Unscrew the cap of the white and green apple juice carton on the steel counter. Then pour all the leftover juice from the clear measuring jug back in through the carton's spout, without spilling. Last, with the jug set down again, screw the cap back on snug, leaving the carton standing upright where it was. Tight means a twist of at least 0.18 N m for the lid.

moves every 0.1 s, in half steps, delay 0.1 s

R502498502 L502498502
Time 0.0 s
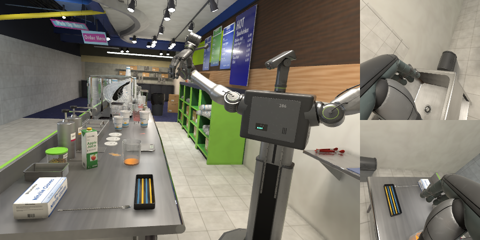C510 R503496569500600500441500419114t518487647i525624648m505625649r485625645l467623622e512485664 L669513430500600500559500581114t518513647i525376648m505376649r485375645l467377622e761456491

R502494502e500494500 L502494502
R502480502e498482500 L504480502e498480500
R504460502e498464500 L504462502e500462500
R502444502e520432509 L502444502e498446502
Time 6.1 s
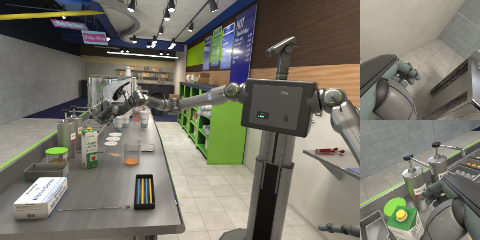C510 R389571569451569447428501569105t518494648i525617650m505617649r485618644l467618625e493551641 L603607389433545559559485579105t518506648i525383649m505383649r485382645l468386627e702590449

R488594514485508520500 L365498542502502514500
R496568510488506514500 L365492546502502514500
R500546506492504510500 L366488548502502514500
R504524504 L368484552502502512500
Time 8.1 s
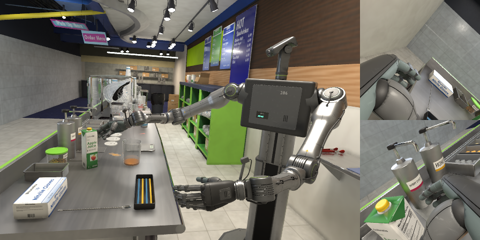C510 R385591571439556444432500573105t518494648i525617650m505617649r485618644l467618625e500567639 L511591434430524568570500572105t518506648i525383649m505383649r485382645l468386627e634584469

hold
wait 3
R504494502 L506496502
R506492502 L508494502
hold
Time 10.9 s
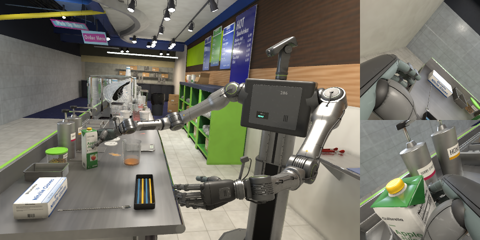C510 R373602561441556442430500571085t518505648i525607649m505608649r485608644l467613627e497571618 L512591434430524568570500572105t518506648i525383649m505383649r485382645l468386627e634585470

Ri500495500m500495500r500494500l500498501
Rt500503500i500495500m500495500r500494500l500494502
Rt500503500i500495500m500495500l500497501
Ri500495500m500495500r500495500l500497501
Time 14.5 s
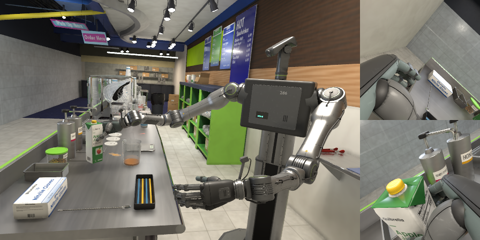C510 R385588550451556433419500559061t517515648i524594649m504595649r485595644l467590630e497569627 L511591434430524568570500572105t518506648i525383649m505383649r485382645l468386627e634585470

R576490436500470500500 L506496502
R576490436500470500500
R576490436500470500500
R576492436500470500500
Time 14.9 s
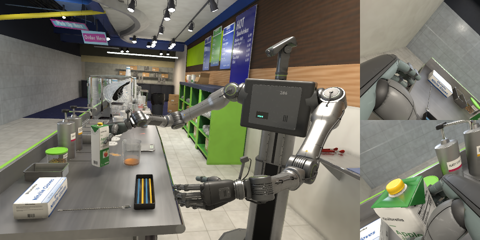C510 R397588539462556426411500546061t517515648i524594649m504595649r485595644l467590630e500571629 L511591434430524568570500572105t518506648i525383649m505383649r485382645l468386627e634585470

R576492436500470500500
R576492436498470500500
R576492436498470500500
R574490436500470500500
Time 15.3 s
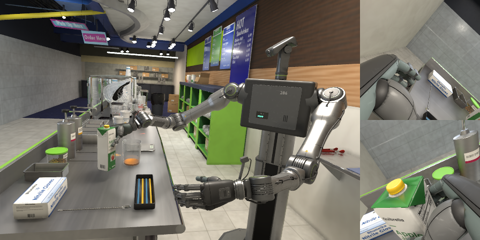C510 R409588528475556421405500530061t517515648i524594649m504595649r485595644l467590630e502574629 L511591434430524568570500572105t518506648i525383649m505383649r485382645l468386627e634585470

R574492436500470500500
R574490434500470500500t506534493m501488497
R576492434500472500500
R576490434500472500500
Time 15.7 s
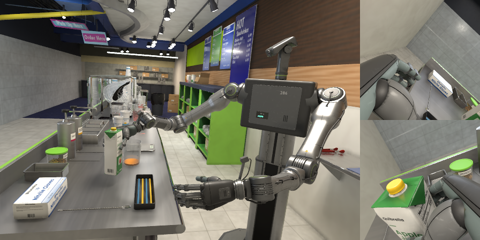C510 R421588517488556418401500514061t518515648i524594649m504595649r485595644l467590630e503578627 L511591434430524568570500572105t518506648i525383649m505383649r485382645l468386627e634585470

R576492436500472500500
R574490436498470500500
R574492436498470500500
R574490434498470500500
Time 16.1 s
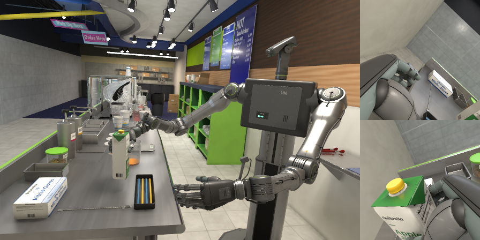C510 R433588506501556417400500498061t519515648i524594649m504594649r485594644l467590630e505581622 L512591434430524568570500572105t518506648i525383649m505383649r485382645l468386627e634585470

R574490434500470500500
R574490434500472500500
R574492434500472500500
R574492434500472500500t503534493
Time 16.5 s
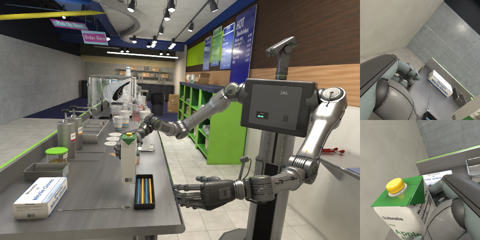C510 R445588495515556418402500482061t519515648i524594649m504594649r485594644l467590630e507585615 L511591434430524568570500572105t518506648i525383649m505383649r485382645l468386627e634585470

R574492434500470500500
R574492434500470500500
R574490432500470500500
R574492432500472500500
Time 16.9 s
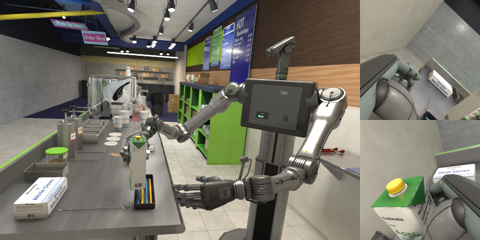C510 R457588484528556422406500466061t518515648i524594649m504594649r485594644l467590630e509588606 L511591434430524568570500572105t518506648i525383649m505383649r485382645l468386627e634585470

R574490432500472500500
R574492434500472500500
R574492434500472500500
R574492434500472500500
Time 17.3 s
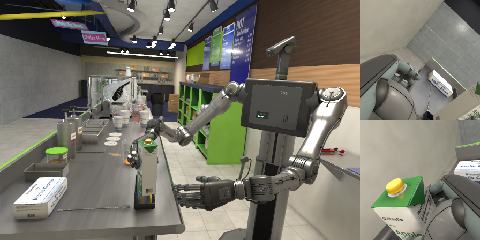C510 R470588472540556428413500452061t518515648i524594649m504594649r485594644l467590630e511590596 L512591434430524568570500572105t518506648i525383649m505383649r485382645l468386627e634585470

R574492432500472500500
R572492434500472500500
R570492436500472500500
R562498444500476500500
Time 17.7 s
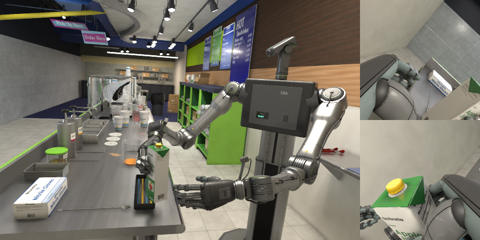C510 R482588461551556435421500438061t518515648i524594649m504594649r485594644l467590630e514591584 L512591434430524568570500572105t518506648i525383649m505383649r485382645l468386627e634585470

R554502452500480500500
R541508465500484500500
R531514477
R518520489500494500500
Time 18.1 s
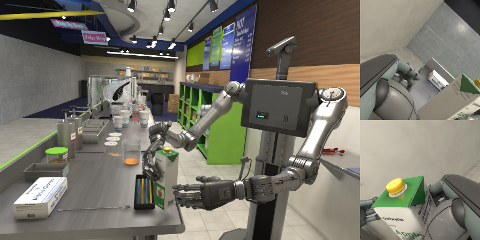C510 R490590454559556441429500429061t518515648i524594649m504594649r485594644l467590630e517591575 L512591434430524568570500572105t518506648i525383649m505383649r485382645l468386627e634585470

R510524496
R504526500
R504526502
R504522502
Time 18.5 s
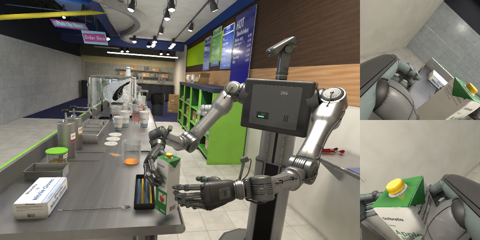C510 R492595452560556442430501428061t518515648i524594649m504594649r485594644l467590630e520592573 L511591434430524568570500572105t518506648i525383649m505383649r485382645l468386627e634585470

R504516502
R504508502
hold
hold
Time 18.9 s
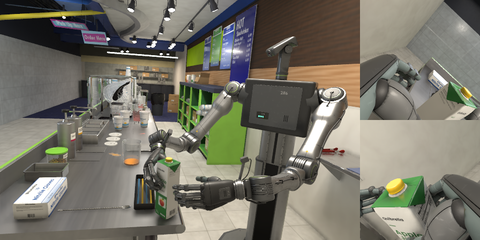C510 R492599452560556442430501428061t518515648i524594649m504594649r485594644l467590630e521594573 L512591434430524568570500572105t518506648i525383649m505383649r485382645l468386627e634585470

hold
R504494502
R504498502
hold
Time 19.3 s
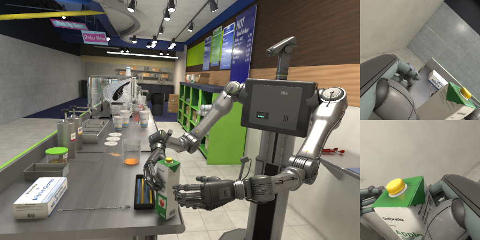C510 R492599452560556442430501428061t518515648i524594649m504594649r485594644l467590630e521594573 L512591434430524568570500572105t518506648i525383649m505383649r485382645l468386627e634585470

hold
hold
hold
R502494502
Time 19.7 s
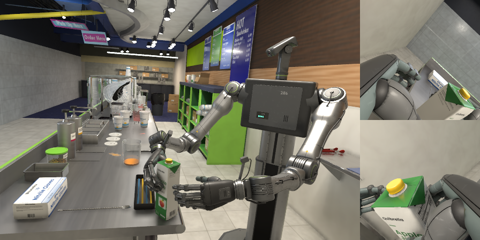C510 R492600452560556442430501428061t518515648i524594649m504594649r485594644l467590630e521594573 L511591434430524568570500572105t518506648i525383649m505383649r485382645l468386627e634585470

R502498502
R502502502
R504504502
R504506502
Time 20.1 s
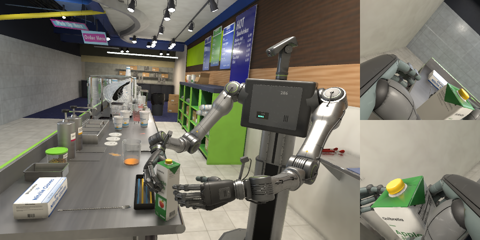C510 R492601452560556442430501428061t518515648i524594649m504594649r485594644l467590630e522594573 L511591434430524568570500572105t518506648i525383649m505383649r485382645l468386627e634585470

R504506502
R504504502
hold
R502494502500500500500
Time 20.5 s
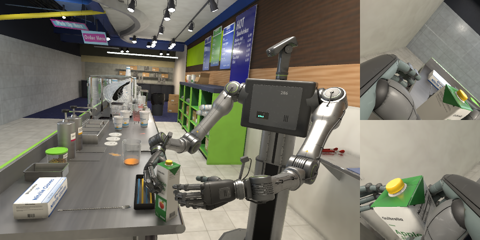C510 R492602453560556442430500428061t518515648i525594649m505594649r485594644l467590630e522594573 L512591434430524568570500572105t518506648i525383649m505383649r485382645l468386627e634585470

hold
hold
hold
hold
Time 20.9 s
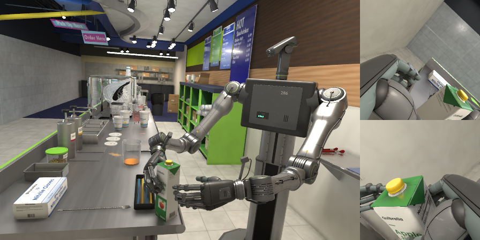C510 R492602452560556442430500428061t519515648i525594649m505594649r485594644l467590630e522594573 L512591434430524568570500572105t518506648i525383649m505383649r485382645l468386627e634585470

hold
hold
R504498500t501526496i500485498m500492499r500497500
Rt500509499i500495499m500497499r500499500
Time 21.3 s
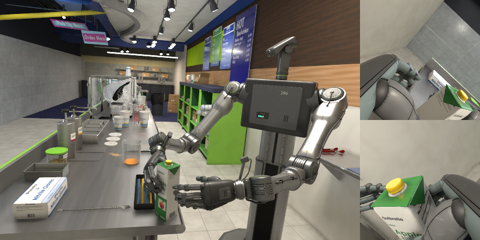C510 R492601453560556442430500428061t519515648i525594649m505594649r485594644l467590630e522594573 L512591434430524568570500572105t518506648i525383649m505383649r485382645l468386627e634585470

Rt500499500i500501500m500501500r500501500
Rl500501500
Rt501501500i500501500m500501500r500501500l500502500
Rt500501500i500501500m500501500r500501500
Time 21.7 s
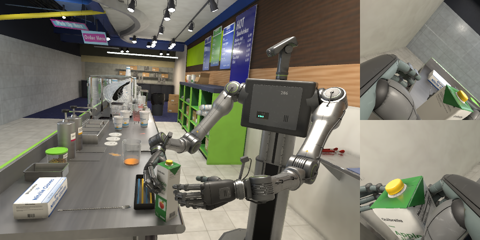C510 R492602452560556442430500428066t518512648i525595649m505596649r485595644l467590630e522594573 L512591434430524568570500572105t518506648i525383649m505383649r485382645l468386627e634585470

Rt500499500i500503500m500503500r500503500l500504500
R504498500t500495500i500506500m500506500r500507500l500509500
Rt500492500i500509500m500509500r500510500l500515500
Rm500508500l501511500
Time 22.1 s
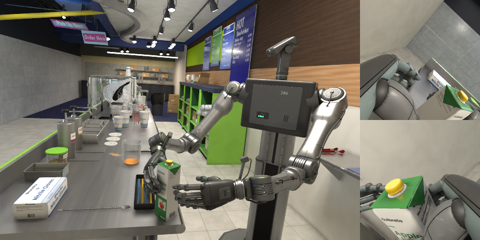C510 R492602452560556442430500428073t518509648i525600649m505600649r485600644l467597630e522594573 L512591434430524568570500572105t518506648i525383649m505383649r485382645l468386627e634585470

Rt500497500m500504500
Rt500501500l501502499
Rt500499500i500503500m500502500r500503501l500504498
R500494506t500495500i500506500m500506500r500506501l499507497
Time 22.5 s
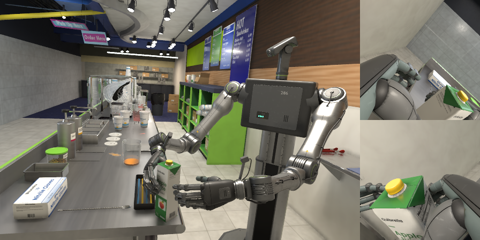C510 R492602452560556442430500428083t518505648i525605649m504606649r485606644l468606630e522594573 L512591434430524568570500572105t518506648i525383649m505383649r485382645l468386627e634585470

R494488510t500492500i500509500m500509500r500509500l500508497
R485480520t500491500i500509500m500510500r500509500
R477472527l499508497
R467464537l499507497
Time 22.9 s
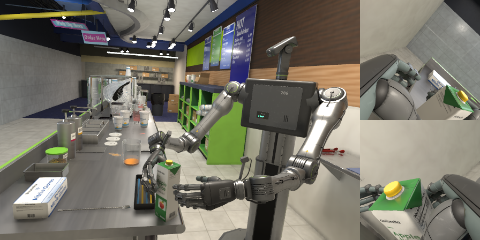C510 R490600454560556442430500428102t518496648i525616649m504616649r485616645l468611628e521594574 L512591434430524568570500572105t518506648i525383649m505383649r485382645l468386627e634585470

R461458543
R457454545
R461456541
R469464533
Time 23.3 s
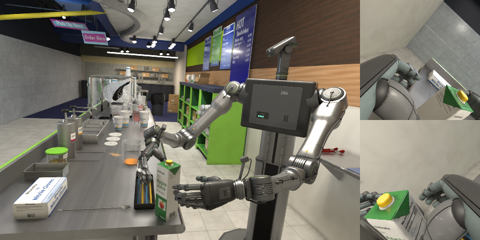C510 R483594461560556442430500428105t518494648i525617649m504617649r485618645l467617625e515590580 L512591434430524568570500572105t518506648i525383649m505383649r485382645l468386627e634585470

R479474525
R490482516
hold
hold
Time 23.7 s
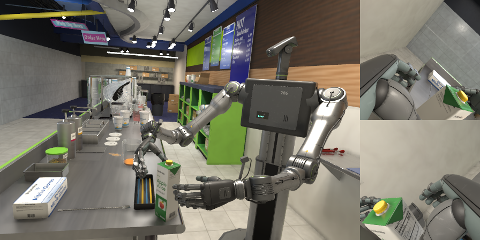C510 R479590465560556442430500428105t518494648i525617649m504617649r485618645l467618625e511587583 L512591434430524568570500572105t518506648i525383649m505383649r485382645l468386627e634585470

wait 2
E509503
E532510
E563520
E586527
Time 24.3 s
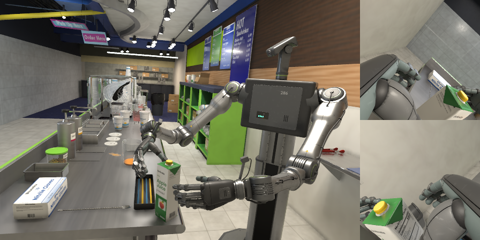C510 R479590465560556442430500428105t518494648i525617649m504617649r485618645l467618625e510587584 L512591434430524568570500572105t518506648i525383649m505383649r485382645l468386627e634585470

E588528
E567521
hold
hold
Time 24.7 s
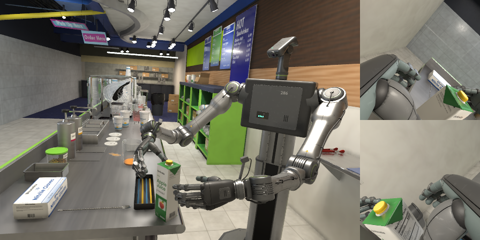C510 R479590465560556442430500428105t518494648i525617649m504617649r485618645l467618625e510587584 L512591434430524568570500572105t518506648i525383649m505383649r485382645l468386627e634585470

hold
hold
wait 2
R504494500503500504500l500499500 L503500504
R506488496506502505500t500504500i500496500m500496500r500497500l500497502 L499506506
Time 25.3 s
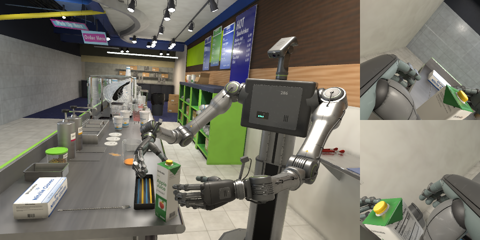C510 R479590465560556442430500428105t518494648i525617649m504617649r485618645l467618625e510587584 L512591434430524568570500572105t518506648i525383649m505383649r485382645l468386627e634585470

R512478493511502510500t500507500i500493500m500493500r500493500l500494503 L495512511
R517468488517502515500t500510500i500490500m500490500r500490500l500494503 L493518514
R522458486523502522500t500510500i500490500m500489500r500489500l500492503 L492520516
R525450481527504527500t500511500i500489500m500489500r500489500l500491502 L491522518
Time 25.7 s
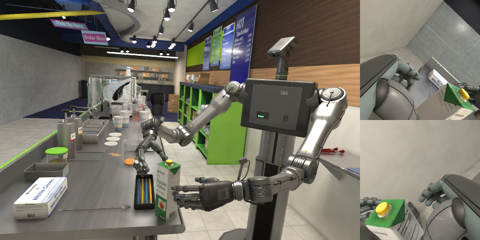C510 R480588464557561445430501429092t518501648i525610649m504611649r485611645l467612628e510586582 L510593435430524568570500572105t518506648i525383649m505383649r485382645l468386627e633585471

R528444478531504528500t500510500i500489500m500489500r500489500l500491501 L492520516
R529442477532504529500t500510500i500489500m500489500r500489500l499492499 L494514513
R529440477534504530500t500509500i500489500m500489500r500489500
R529440477535504533500t500509500i500489500m500489500r500489500l499495499
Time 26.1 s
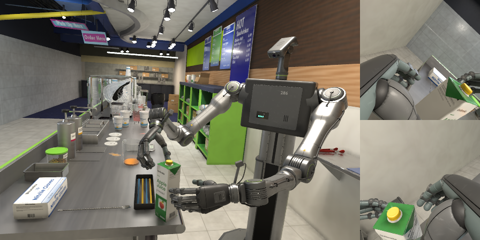C510 R483581461545577454428501431065t518513648i525596649m504597649r485597645l468598631e510582572 L508596438430524568570500572105t518506648i525383649m505383649r485382645l468386627e632584472

R530440475535506533500t500509500i500495500m500495500r500495500l500496500
R532442476535506533500t500499500m500499500r500496500l500494500
R532442476536504531500t500507499i500494499m500497499l500495500
R532444476536504531500t500501500i500498500m500498500l500499500
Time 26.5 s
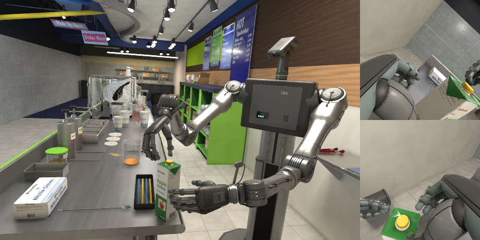C510 R487572458529591469425501434047t518523648i525587649m504588649r485588645l467592630e514577556 L508597438430524568570500572105t518506648i525383649m505383649r485382645l468386627e632584472

R530444475534504530500t500501500i500499500m500499500l500499500
R530448475534504530500t500508499i500497500m500498500
R528452478530504526500t500502500i500501500m500499500
R526460484526502524500
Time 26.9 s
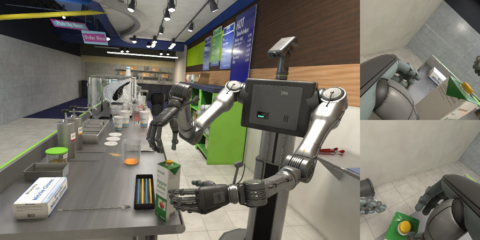C510 R490564455512598486423501436043t518525648i525584649m504586649r485587645l467589630e521569539 L508597438430524568570500572105t518506648i525383649m505383649r485382645l468386627e632584472

R520470487520502519500
R515480492514500513500
R509488495
hold
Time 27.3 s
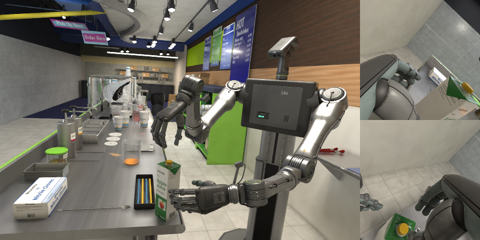C510 R493559453501600499422500437041t518527648i525585649m504585649r485587645l467589630e527564529 L508597438430524568570500572105t518506648i525383649m505383649r485382645l468386627e632584472

R502496501502500501500
hold
R504498502
hold
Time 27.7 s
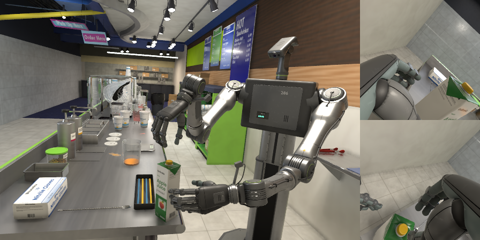C510 R493558452500600500422500437041t518526648i525585649m504585649r485587645l467589630e528564528 L508597438430524568570500572105t518506648i525383649m505383649r485382645l468386627e632584472

hold
hold
R503500504 L503496504
hold
hold
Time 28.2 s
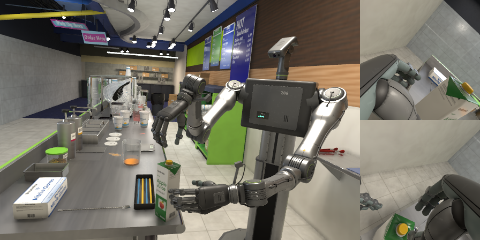C510 R493558452500600500422500437041t518526648i525585649m504585649r485587645l467589630e528564528 L508597438430524568570500572105t518506648i525383649m505383649r485382645l468386627e632584472

hold
L501498507t500499500i500501500m500502500r500502500l499498499
L496500512m500501500
L488502521t500492501i500504501m500502500r500502500
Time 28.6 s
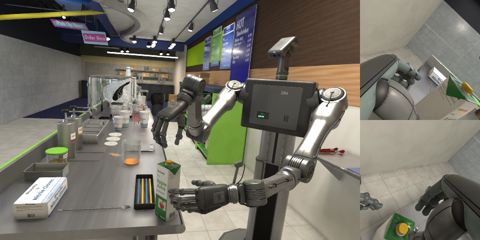C510 R493559453500600500422500437041t518526648i525585649m504585649r485587645l467589630e528564528 L508597438430524568570500572104t518505648i525384649m505384649r485383645l468386627e632584472

L480504526t500499500i500501500
L470508534500502500500t500496501i500502500m500502500
L464510542t500503499i500498499m500501500
L459512547t500499500i500499500m500501500
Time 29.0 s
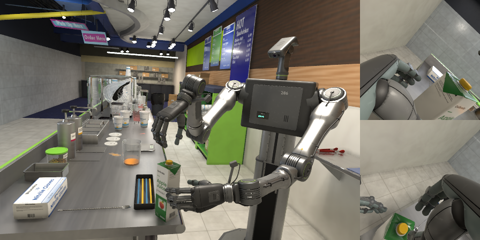C510 R493559453500600500422500437041t518526648i525585649m504585649r485587645l467589630e528564528 L504599442431524568570500571098t518501649i525386650m505385649r485384645l467387627e629584474

L459510547498502499500t500493500i500503500m500502500r500505500l500501501
L464510542t500500499i500503500m500503500r500503500l500502501
L470508534t500498499i500504500m500505500r500505500
L478504527t500502500i500500499m500501500r500503500
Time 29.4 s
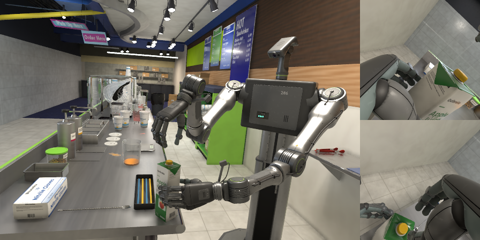C510 R493559453500600500422500437041t518526648i525585649m504585649r485587645l467589630e528564528 L497601449432524569571500570093t518499648i525388649m505388649r485388645l467388628e624580477

L488502521500500500500t500489501i500506501m500503500
L496498513t500498500i500501500
Lt500499500i500502500m500501500
Lt500494500i500505500m500503500
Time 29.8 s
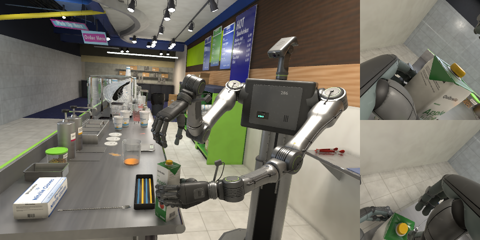C510 R493559453500600500422500437041t518526648i525585649m504585649r485587645l467589630e528564528 L494602452432524569571500570085t518494649i525392650m505391649r485390645l467389628e621577478

Lt500501500i500499500m500502500r500502500l500501501
Lt500498500i500502500m500505500r500505500l500504502
Lt500499499i500503499m500505500r500505500l500503501
Lt500498499i500503499m500505500r500505500l500505501
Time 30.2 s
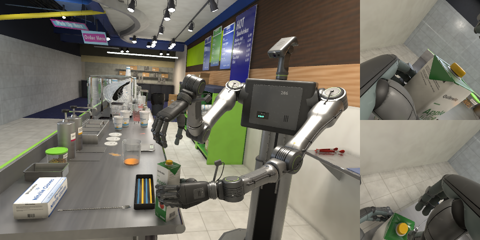C510 R493559453500600500422500437041t518526648i525585649m504585649r485587645l467589630e528564528 L494602452432524569571500570082t518494649i525393650m505394649r485394645l467391629e621577478

Lt500498500i500504500m500505500r500505500l500504500
Lt500496500i500506500m500505500r500505500l499502500
Lt500495500m500505500r500505500l499499499
Lt500496500i500505500m500505500r500505500l499497498
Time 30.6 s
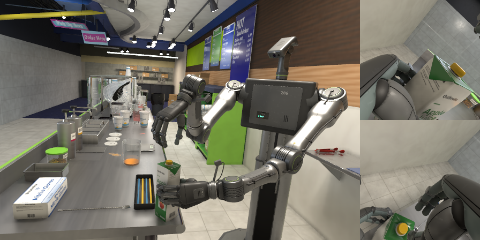C510 R493559453500600500422500437041t518526648i525585649m504585649r485587645l467589630e528564528 L494602452432524569571500570071t518490648i525400649m505401649r485400645l468401632e621577478

Lt500496500i500501500m499500500r500505500l499496498
Lt500496500m500499500r500505500l499496498
Lt500496500r500499500l499491498
Lt500495500i500504500m500503500r500501500
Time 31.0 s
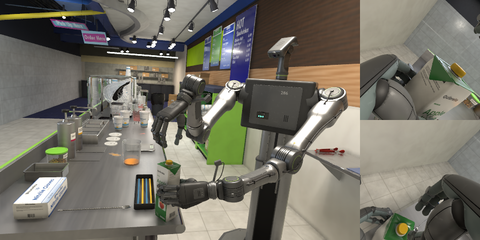C510 R493559453500600500422500437041t518526648i525585649m504585649r485587645l467589630e528564528 L494602452432524569571500570067t518486648i525402649m505401649r485403645l468401632e621577478

Lt501482498i500511499m500507499r500503500l499493498
Lt502470494i500518498m500510498r500505500
Lt502467493i500519498m500510498r500506499l499499500
Lt502467493i499520498m500512498
